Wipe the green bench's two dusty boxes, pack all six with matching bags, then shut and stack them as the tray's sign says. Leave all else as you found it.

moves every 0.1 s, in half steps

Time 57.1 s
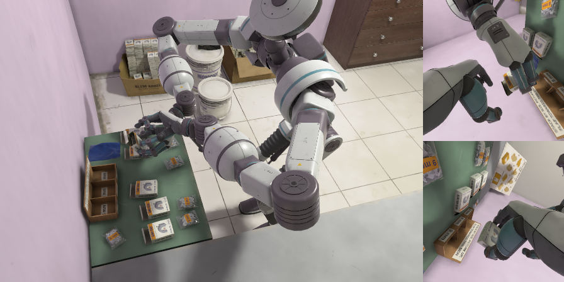C548 R438765481406518470530500405062t522517653i530599655m506599654e453735632 L442742473408526470532503405044t520486650i522399651m508446593e556689372

hold
hold
hold
hold
Le505514495
Le507532493
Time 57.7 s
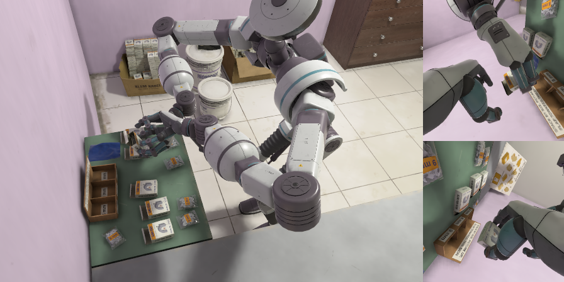C548 R438765481406518470530500405062t522517653i530599655m506599654e453735632 L442741473408526470532503405044t520486650i522399651m508446593e557690371

Rt500514499m500496500 Le511544492
Le511542492
Le509542494
L500502498e511544494
Le509542496
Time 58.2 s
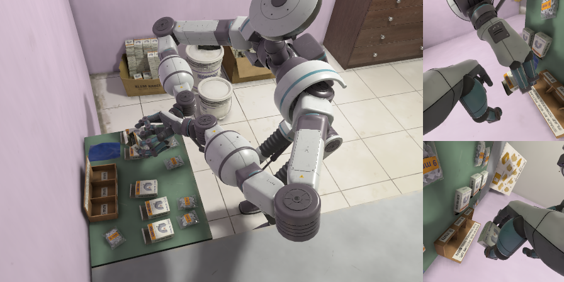C548 R438765481406518470530500405062t521517653i530599655m506600655e453735632 L442741473408527470532503405044t520486650i522399651m508446593e559701370

Le509542496
Le508542499
Le506542501
hold
Le504518499
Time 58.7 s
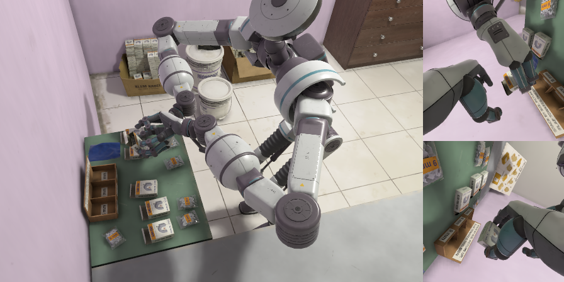C548 R438765481406518470530500405062t521517653i530599655m506600655e453735632 L442742473408527470532503405044t520486650i522399651m508446593e561710369

hold
hold
hold
hold
R496510501503500485500 L508500466e541480488
R492522500508502468500 L513500430e578464481
